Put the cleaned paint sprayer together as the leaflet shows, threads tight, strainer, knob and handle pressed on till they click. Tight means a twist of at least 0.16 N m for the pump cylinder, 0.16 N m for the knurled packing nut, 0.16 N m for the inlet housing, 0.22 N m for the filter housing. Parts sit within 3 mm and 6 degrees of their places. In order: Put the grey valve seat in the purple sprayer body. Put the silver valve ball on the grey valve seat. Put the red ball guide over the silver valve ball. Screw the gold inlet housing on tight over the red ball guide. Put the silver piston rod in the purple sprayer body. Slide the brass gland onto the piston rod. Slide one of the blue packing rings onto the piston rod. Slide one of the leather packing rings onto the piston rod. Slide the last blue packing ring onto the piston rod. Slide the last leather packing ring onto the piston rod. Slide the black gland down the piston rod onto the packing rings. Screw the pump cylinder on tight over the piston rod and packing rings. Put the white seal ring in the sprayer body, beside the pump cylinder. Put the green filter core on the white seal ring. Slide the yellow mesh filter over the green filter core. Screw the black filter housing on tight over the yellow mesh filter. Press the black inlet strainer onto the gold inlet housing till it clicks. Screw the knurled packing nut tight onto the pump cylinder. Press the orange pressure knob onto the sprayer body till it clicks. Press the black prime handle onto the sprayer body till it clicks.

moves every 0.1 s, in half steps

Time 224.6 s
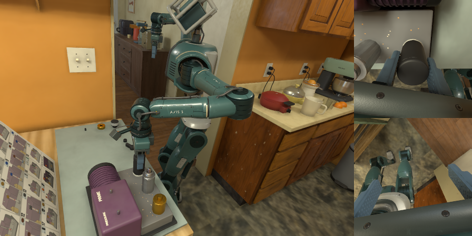C529 R473571575500600500498500600110e517514635 L481628386500600500482500598042e555559387

L502500502500620500500
L502498502500620500500e502500500
L502498500500620500500
L502498500500620500500
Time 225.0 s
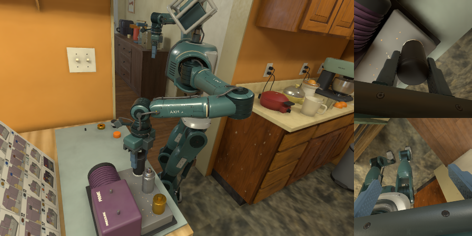C529 R473571575500600500498500600110e517514635 L481628386500600500555500584042e555558387

L502498500500620500500e502500500
L502498500500620500500
L502498500500620500500
L502498500500620500500e500496500
